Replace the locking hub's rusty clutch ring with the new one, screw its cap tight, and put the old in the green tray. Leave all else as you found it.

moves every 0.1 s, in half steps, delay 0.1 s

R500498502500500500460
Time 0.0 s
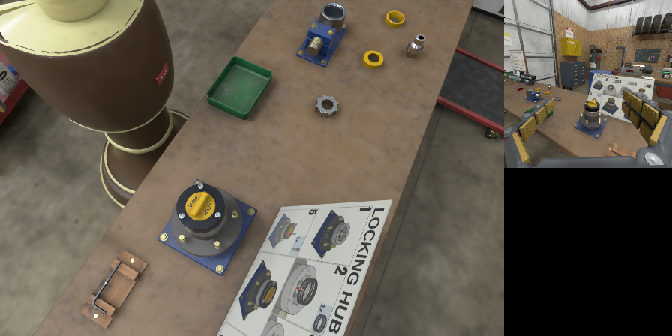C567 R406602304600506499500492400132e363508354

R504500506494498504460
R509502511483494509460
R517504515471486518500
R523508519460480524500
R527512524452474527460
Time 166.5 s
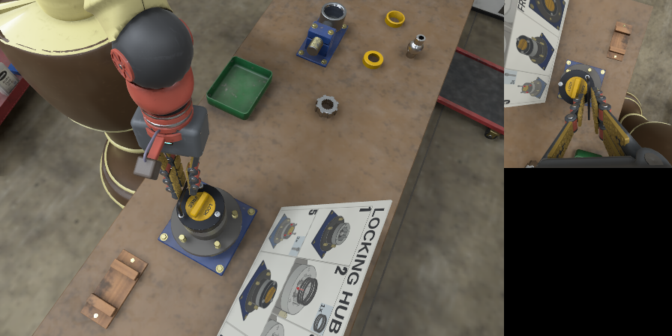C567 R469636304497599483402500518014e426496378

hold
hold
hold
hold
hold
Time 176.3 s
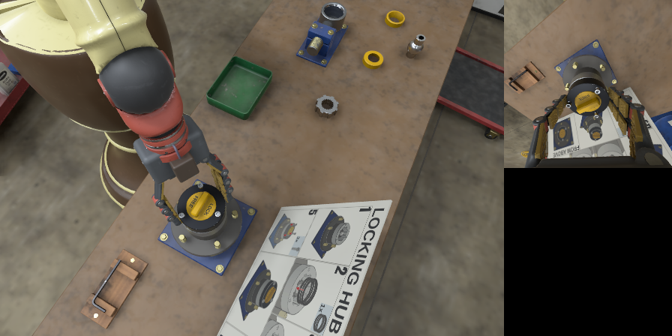C567 R475645299515596477583500555086e426499373

hold
hold
R498478502
R500456504
R504440506
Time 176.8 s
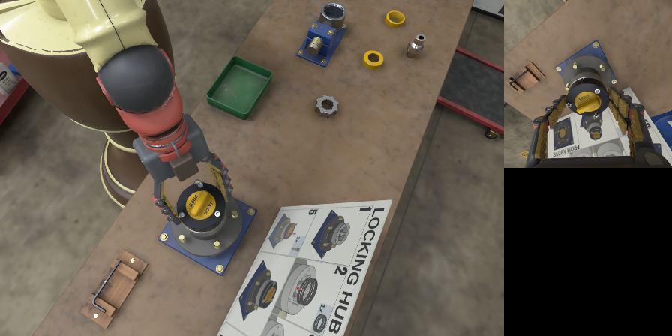C567 R475643299515596477583500555086e426499373

R509440513500498500500
R529456524500492500500
R550478539500486500500
R575500557500482500500
R588510570500478500500
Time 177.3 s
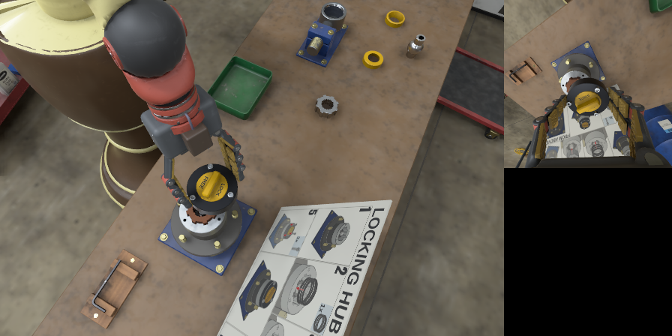C567 R482634305516596478579501561086e424494380

R591524576500476498500
R591534576500476498500
R585546574500476498500
R584556569500478498500
R580566567502480498500
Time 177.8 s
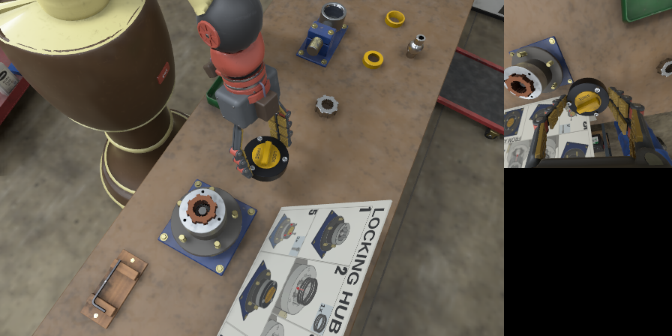C567 R506644325519596482565502576086e436498383

R576570563502480498500
R570572561500480498500
R565568554500482496500
R546564539500488496500
R523560521500492498500
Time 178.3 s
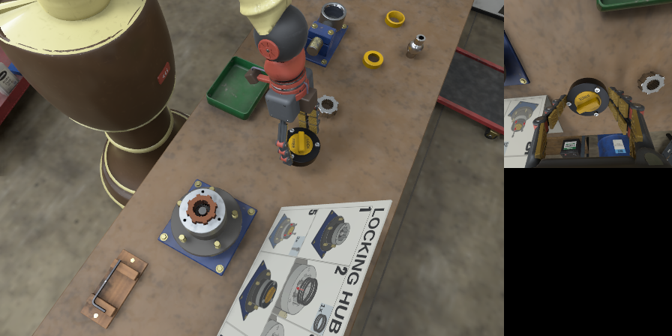C567 R525663340522596486552501586086e454510382

R507544508500496498500
R500528502
R496516500
R496512500
hold
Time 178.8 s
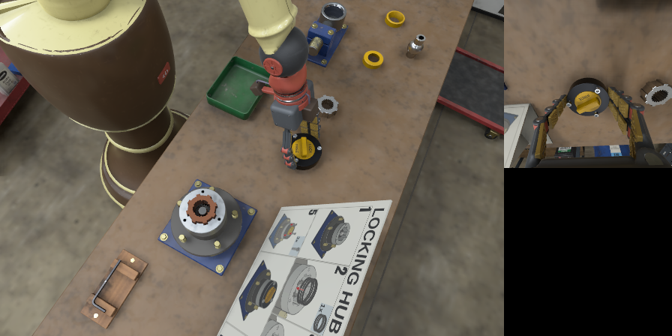C567 R527674342523596486550501587086e461517380

hold
R498498500
hold
hold
R498496500
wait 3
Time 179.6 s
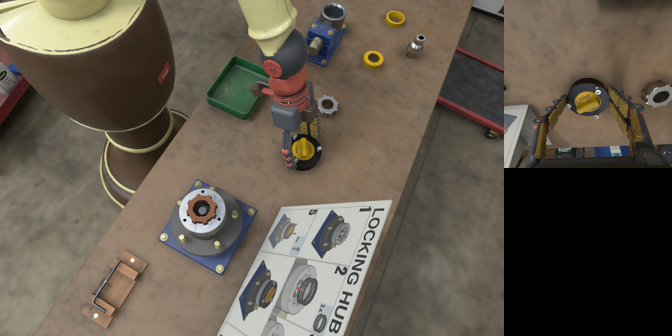C567 R527674342523596486550501587086e462518380

R498498500500500500522
hold
hold
hold
R498496502
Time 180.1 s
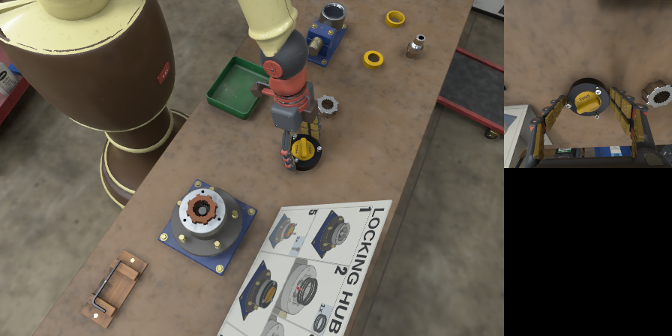C567 R527674342523596486550501587096e462518380

hold
hold
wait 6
R498498498
hold
hold
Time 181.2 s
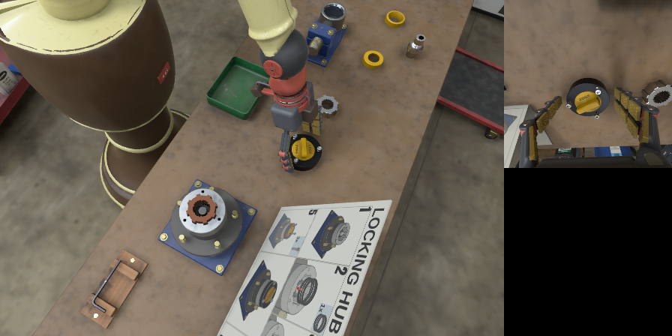C567 R527674342523596486550501587108e462518380

hold
R496474502
R494450500500500500468
R487426491500502500500
R473420480500504502500
R450420461502510502500
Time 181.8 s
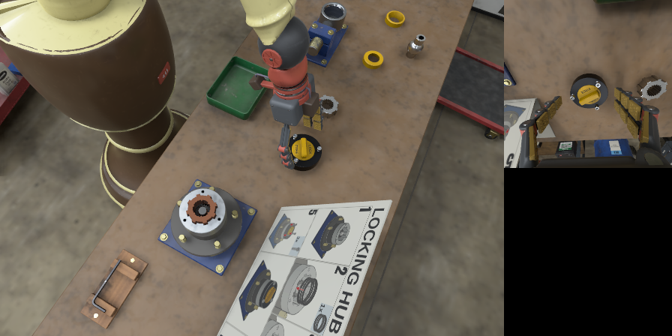C567 R526666341523596486550501587108e457513382

R431426444502514504500
R418432435504516506500
R414434430504516506500
R411440426505518508500
R407450424507518510500
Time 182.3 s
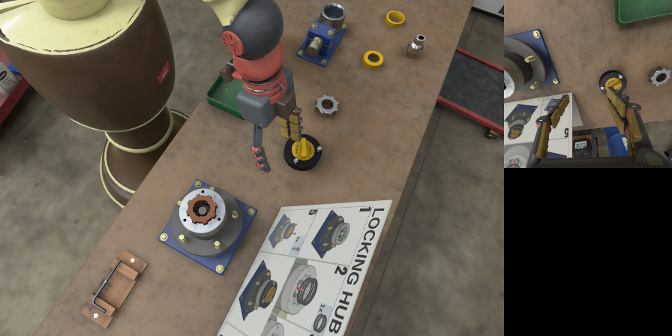C567 R509647327519597486559500580076e441501381

R405460422511520513500
R403472424513520515500
R407480426515518517500
R412488432513516517500
R433492448509514513500
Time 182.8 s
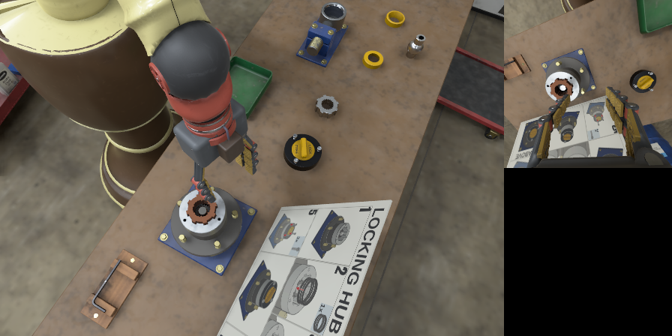C567 R485638306507600494572499570076e432499373

R454494469507510510500
R477494486
R490496497
R498496502
hold
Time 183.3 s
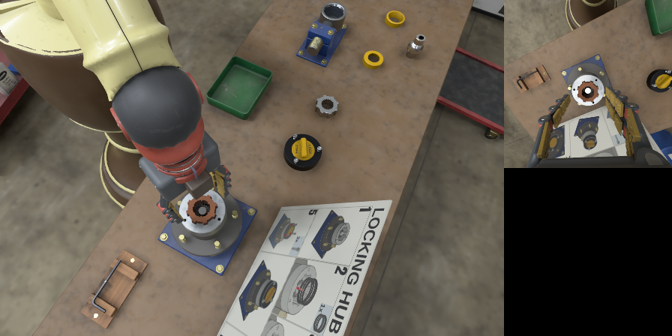C567 R475637298500600500576500565076e430501367

hold
hold
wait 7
R500496504
hold
hold
